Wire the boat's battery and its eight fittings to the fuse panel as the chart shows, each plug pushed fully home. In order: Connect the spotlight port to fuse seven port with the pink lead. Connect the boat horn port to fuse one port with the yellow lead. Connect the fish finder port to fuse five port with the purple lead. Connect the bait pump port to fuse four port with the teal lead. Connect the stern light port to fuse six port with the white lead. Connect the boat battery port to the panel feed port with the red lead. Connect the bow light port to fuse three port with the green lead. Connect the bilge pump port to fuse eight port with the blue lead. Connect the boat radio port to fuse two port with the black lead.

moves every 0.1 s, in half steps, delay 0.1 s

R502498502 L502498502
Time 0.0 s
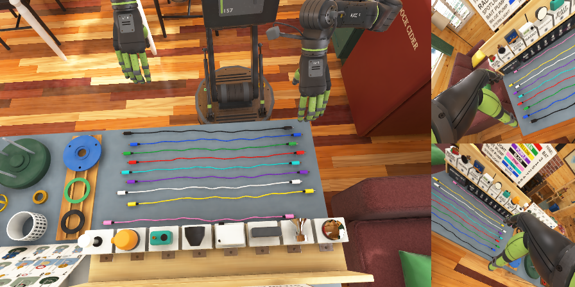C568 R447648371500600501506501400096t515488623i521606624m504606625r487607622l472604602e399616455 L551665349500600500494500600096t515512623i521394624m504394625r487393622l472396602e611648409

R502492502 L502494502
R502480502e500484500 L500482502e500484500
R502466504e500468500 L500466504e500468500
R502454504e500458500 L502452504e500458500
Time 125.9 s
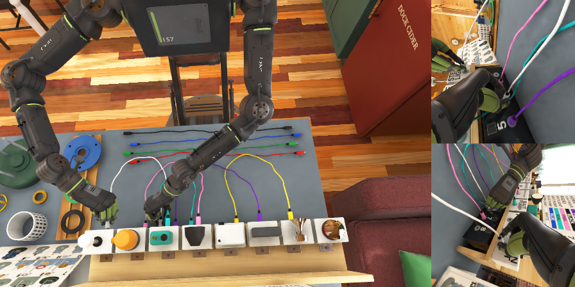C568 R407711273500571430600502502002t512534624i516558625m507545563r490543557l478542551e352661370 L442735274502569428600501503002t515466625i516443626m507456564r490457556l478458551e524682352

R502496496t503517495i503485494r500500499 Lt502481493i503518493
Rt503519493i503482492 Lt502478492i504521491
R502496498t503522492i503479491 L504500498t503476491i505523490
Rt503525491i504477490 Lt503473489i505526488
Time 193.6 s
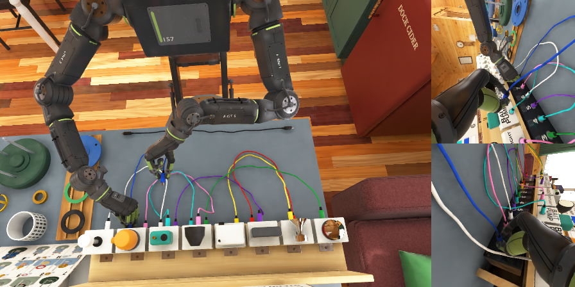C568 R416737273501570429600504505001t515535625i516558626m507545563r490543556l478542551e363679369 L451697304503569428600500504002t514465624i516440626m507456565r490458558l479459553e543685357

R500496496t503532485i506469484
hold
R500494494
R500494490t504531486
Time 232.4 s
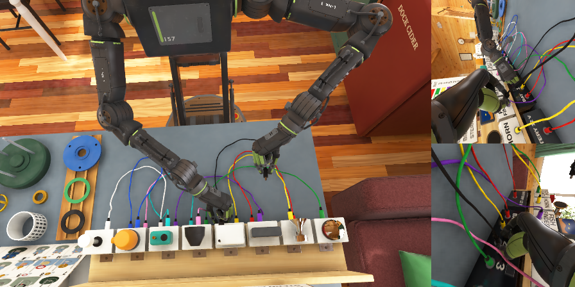C568 R494735276502569427600501504012t515528624i515566625m506543574r490540566l478539559e410690354 L529697307502569428600500503003t513466625i516442625m507455565r490458558l479459553e600647396

R478448557 L482498499
R472440563 L480498497
R468436567 L476498497
R464436565 L470496497
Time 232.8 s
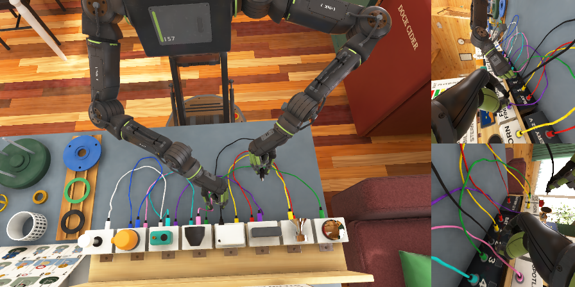C568 R490724288502568427600501504012t515528624i515566625m506543574r490540566l478539559e400693358 L526697307502569428600500503003t513466625i516442625m507455565r490458558l479459553e599648394

R452442558 L458498497
R440450550 L446498494
R429460542 L432498488
R425468532 L427500482
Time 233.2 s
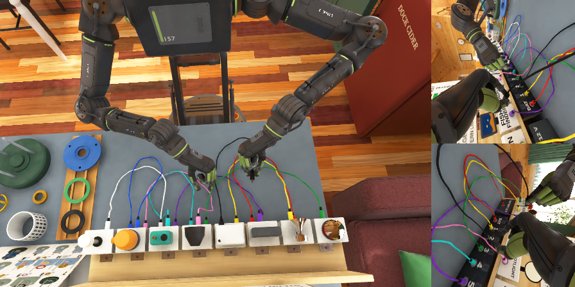C568 R480711300502568427600501504012t515528624i515566625m506543574r490540566l478539559e388692362 L517697305502570428600500503003t513466625i516442625m507455565r490458558l479459553e596652388

R431474522 L433508472498500498500e460524439
R448482514 L449514462
R468488509 L470522449t501493498
R484494505 L486528442
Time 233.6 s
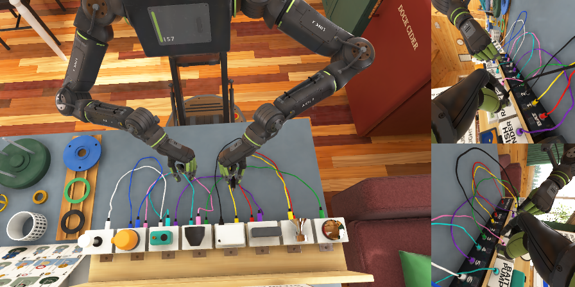C568 R465706305502568427600501504012t515528624i515566625m506543574r490540566l478539559e374688367 L503699299503569428600500503003t513467625i516442625m507455565r490458558l479459553e588657375

R494498504 L496526440
L500522446t501492497i501508497
L501516456t502493498i501507498m500500499r499500499l500500499
L501510470t502494498i501506498
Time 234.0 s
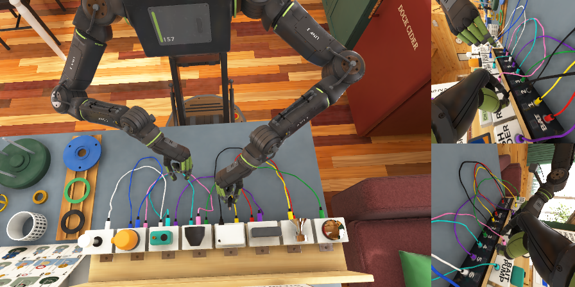C568 R463706305502569427600501504012t515528624i515566625m506543574r490540566l478539559e372687368 L502705285502569428600500503003t513466625i516442625m507455565r490458558l479459553e581659367

L501504482l500500501
L500500490m500501501r500500501l500500501
hold
hold
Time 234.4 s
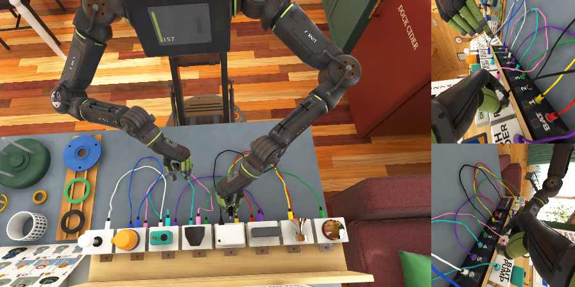C568 R463705306502569427600501504012t515528624i515566625m506543574r490540566l478539559e372687368 L502707280502569428600500503003t513467624i516443625m507455565r490458558l478459553e579659364

hold
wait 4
L496500498502494500500t501489497i501509497
L492502494504490500500t502486496i502512496m500499499r500500499l500500499
L490502492502492500500m500499498r500499498
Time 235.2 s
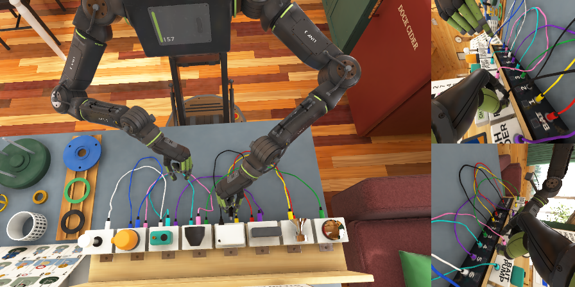C568 R463705306502569427600501504012t515528624i515566625m506543574r490540566l478539559e372687368 L502707279504569428600500505002t513467624i516443625m507456566r490458559l478459553e578659364

L492502492l500499498
L496502492i502513495m500500498r500499498
L496500492500500500500
L498496496
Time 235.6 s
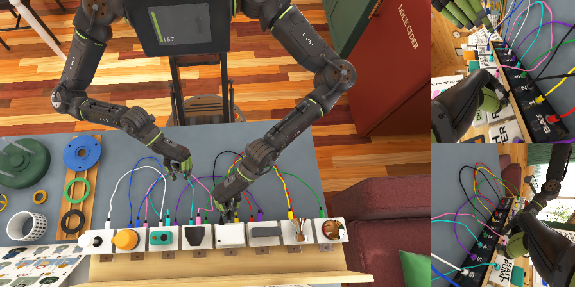C568 R463706305502569427600501504012t515528624i515566625m506543574r490540566l478539559e372687368 L500708277506570429600500508002t513466624i516443625m507455564r490457557l478458551e576661362

L500496498
L502496498
hold
Lt502484495i502515495
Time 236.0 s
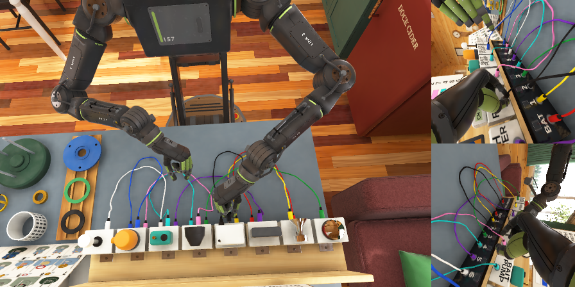C568 R463705306502569427600501504012t515528624i515566625m506543574r490540566l478539559e372687368 L500708276506570429600500508002t513466624i516443625m507455563r490457556l478458551e575660362

Lt503481493i503517493
Lt503477491i503521490
L500498504t504474490i504524489
L498498512t503482494i500516493
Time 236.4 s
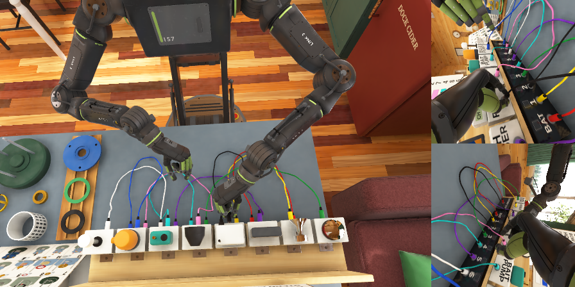C568 R463706306502569427600501504012t515528624i515566625m506543574r490540566l478539559e372687368 L501708276506570429600500508001t513465624i519444625m507455563r490457556l478458551e575660362

L495498516t505481493i499518492
L498498514t506482494i501516493
Lt506487496i500511495
hold
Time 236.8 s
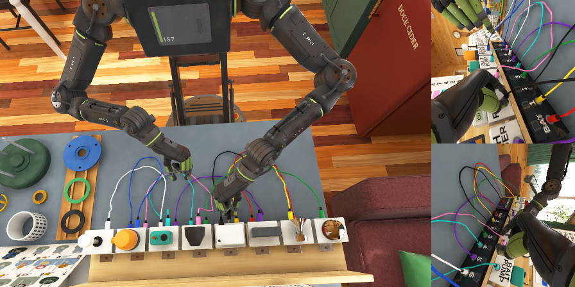C568 R463705305502569427600501504012t515528624i515566625m506543574r490540566l478539559e372687368 L500708278506570429600500508001t511465624i516443625m507455563r490457556l478458551e576661363

Li502512496
Lt503487496
hold
L500496502500504500500
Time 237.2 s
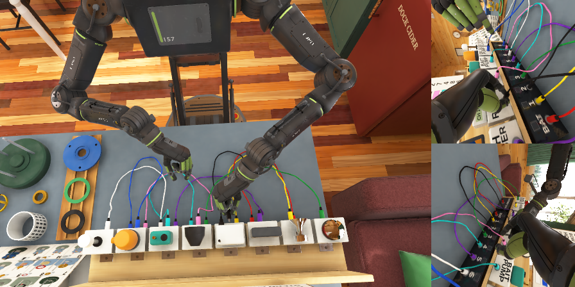C568 R463706306502569427600501504012t515528624i515566625m506543574r490540566l478539559e372687368 L500708278506570429600500508002t514466624i516442625m507455563r490457556l478458551e576661363

L502496500500506500500
L502498498
L498498496
L494498494
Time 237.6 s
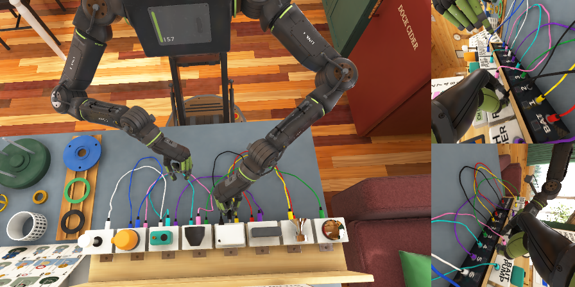C568 R463705306502569427600501504012t515528624i515566625m506543574r490540566l478539559e372687368 L501708278504570429600500506002t514466624i516442625m507455563r490457556l478458551e577660363

L496500494
L498498494
L500494496
Lt501486496i502515495
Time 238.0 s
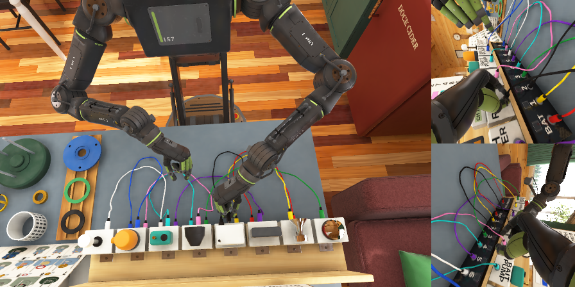C568 R463706306502569427600501504012t515528624i515566625m506543574r490540566l478539559e372687368 L500708276504571429600500506002t514466624i516442625m507455563r490457556l478458551e575660361

Lt501483494i503517493
Lt502480493i504520491
Lt502477491i504522490
Lt503474490i503524489
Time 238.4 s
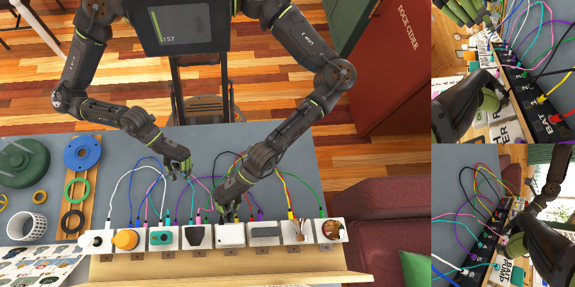C568 R463705306502569427600501504012t515528624i515566625m506543574r490540566l478539559e372687368 L500708276504571429600500506002t514466624i518443625m507455563r490457556l478458551e575659361

Lt504472488i501525487
hold
hold
hold
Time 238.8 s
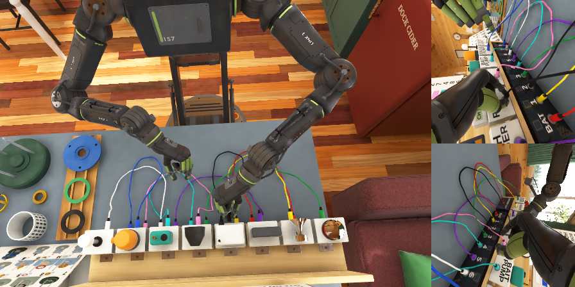C568 R463705306502569427600501504012t515528624i515566625m506543574r490540566l478539559e372687368 L500708276504571429600500506001t512465624i517444625m507455563r490457556l478458551e575659361

hold
hold
L498498504
L498498510
L498498514t506476490i504523489
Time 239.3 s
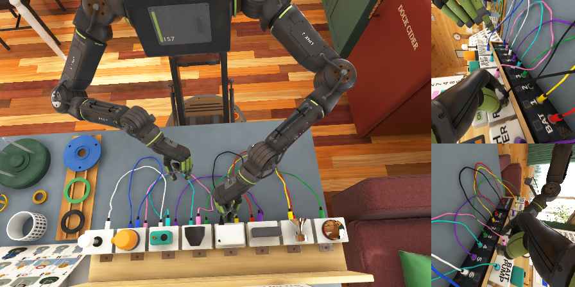C568 R463705306502569427600501504012t515528624i515566625m506543574r490540566l478539559e372687368 L500708276504570429600500506001t512465624i516444625m507455563r490457556l478458551e575659361

L498496514t505484495i502515494m500499499
L500498510t506488497i502511496
Lt505487496
hold
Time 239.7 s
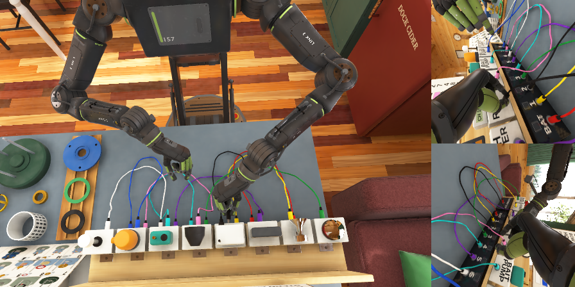C568 R463705306502569427600501504012t515528624i515566625m506543574r490540566l478539559e372687368 L500708278504570429600500506002t513466624i516443625m507455562r490457556l478458551e576660363

hold
hold
L500496500500502500500
L500494500500504500500
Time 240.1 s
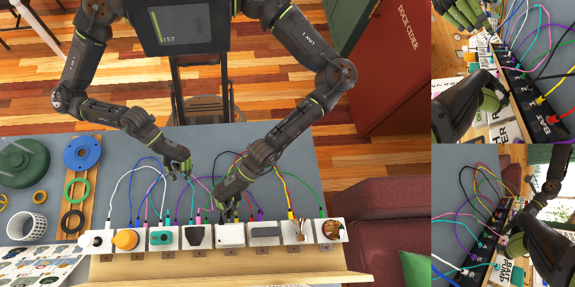C568 R463706305502569427600501504012t515528624i515566625m506543574r490540566l478539559e372687368 L500708278504570429600500506002t514466624i517443625m507454562r490457556l478458551e576660363

L498496498
L498498498
L496500496e494490492
L496500494e492494492
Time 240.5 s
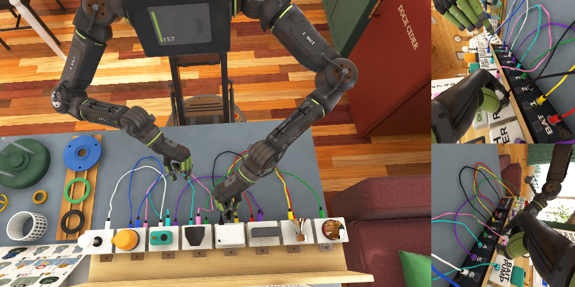C568 R463706306502569427600501504012t515528624i515566625m506543574r490540566l478539559e372687368 L500708277503570429600500504002t514466624i517443625m507454562r490457556l478458551e576659362

L498498494
L500496498
Lt502485495i501513495m500501501
Lt502487496i501512496
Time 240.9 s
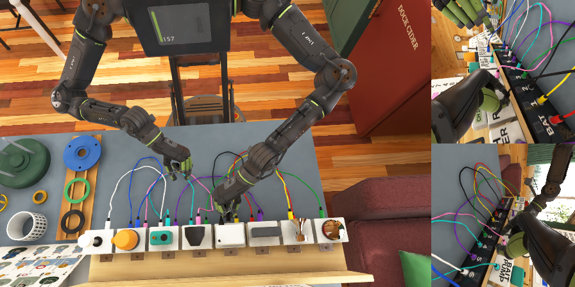C568 R463705306502569427600501504012t515528624i515566625m506543574r490540566l478539559e372687368 L500708276503571429600500504002t514466624i517443625m507454562r490457556l478458551e575658361

L500498500t502485495i501513495
Lt502482494i502516493
Lt502480493i503519492
Lt502477491i504522490
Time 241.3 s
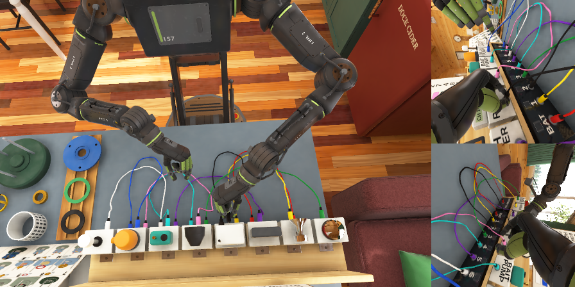C568 R463706306502569427600501504012t515528624i515566625m506543574r490540566l478539559e372687368 L500708276503571429600500504002t515466624i516443625m507455563r490457556l478458551e575658361

Lt503472488i505526487
L500498498t504470487i506528486
L500498498i505529485
L500496494
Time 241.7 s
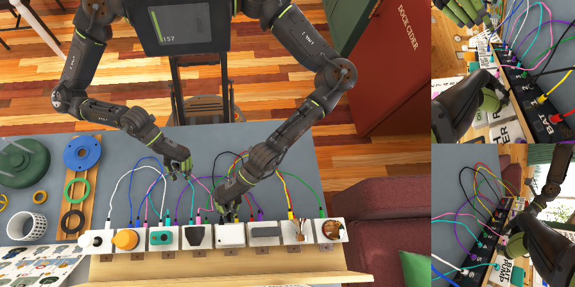C568 R463705306502569427600501504012t515528624i515566625m506543574r490540566l478539559e372687368 L500708276503571429600500504001t514465624i516443625m507455563r490457556l478458551e575658361

L502496492i506528485
L504496490
L504498488
L504498486
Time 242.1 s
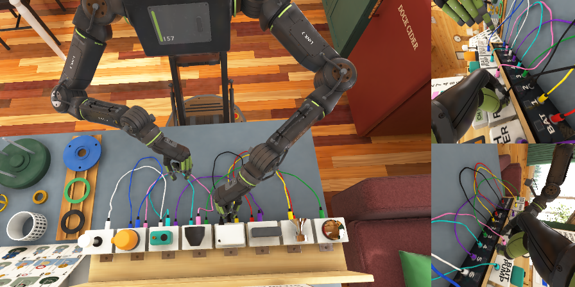C568 R463705306502569427600501504012t515528624i515566625m506543574r490540566l478539559e372687368 L500708275503571429600500504001t514465624i516444625m507455563r490457556l478458551e575658360

L505496484
L507496482
L507498482t501470487
hold
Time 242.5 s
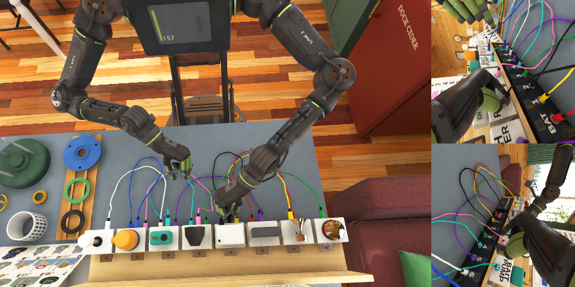C568 R463705306502568427600501504012t515528624i515566625m506543574r490540566l478539559e372687368 L500708274502571430600500504001t516466624i516444625m507455563r490457556l478458551e574657360

hold
hold
hold
hold
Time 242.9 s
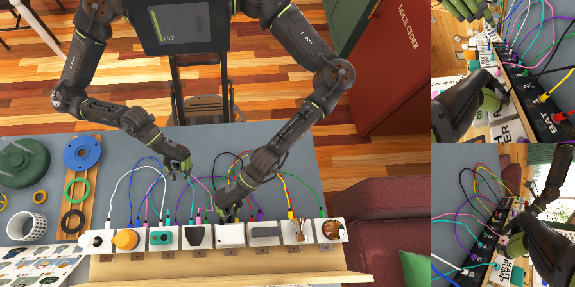C568 R463705306502568427600501504012t515528624i515566625m506543574r490540566l478539559e372687368 L500708273502571430600500504001t516466624i516444625m507455563r490457556l478458551e574657360

R500498500 L506498488t500469486
hold
L506498486
L504498486
hold
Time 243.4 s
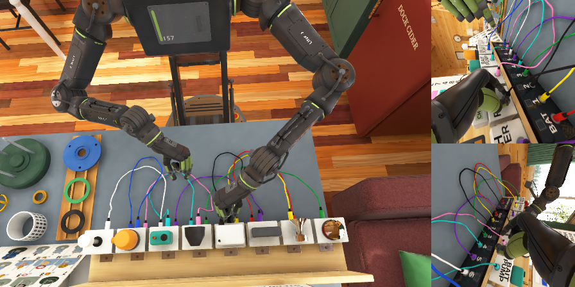C568 R463705306502568427600501504012t515528624i515566625m506543574r490540566l478539559e372687368 L500708273502571430600500504001t516465624i516444625m507455563r490457556l478458551e574657359

hold
L502498492t499470486
L500498496
L500498500
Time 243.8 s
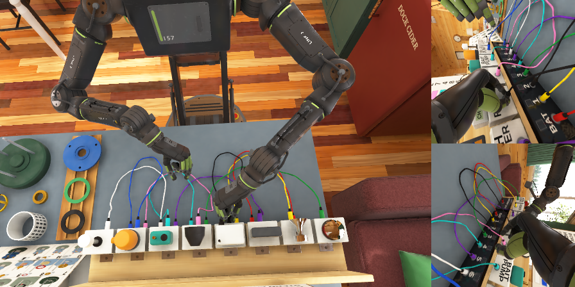C568 R463705306502568427600501504012t515528624i515566625m506543574r490540566l478539559e372687368 L500708273503571430600500504000t515465624i516444624m507455563r490457556l478458551e574657359

L498496502t500477491i504521490
Lt500492498i501508498
Lt501501500i500499500
Lt501503500i499497500
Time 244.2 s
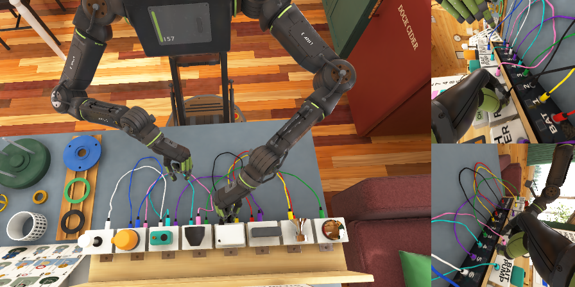C568 R463705305502569427600501504012t515528624i515566625m506543574r490540566l478539559e372687368 L500708273503571429600500504001t513465624i516444625m507455563r490457556l478458551e574658360

Lt501505500i499495500
Lt501506500i499492500m500499503r500502503l501502502
Lm500501504r500503504l500501503
Lt501502500m499501508r500501505l501502506
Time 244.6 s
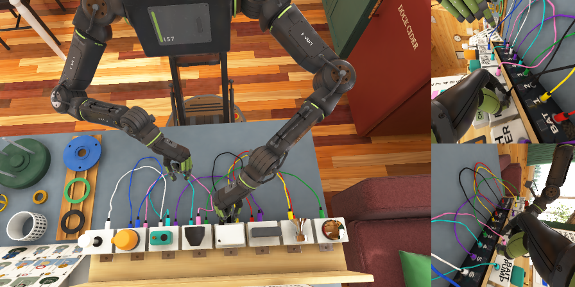C568 R463705305502569427600501504012t515528624i515566625m506543574r490540566l478539559e372687368 L500707273503570429600500504009t515471624i515439625m507455564r490458557l478459551e574658360

L500498504r500501503l501501504
Lm499499504r500500502l500500502
Lm500500502r500500502l500500502
Lm500500502r500500502l501501502
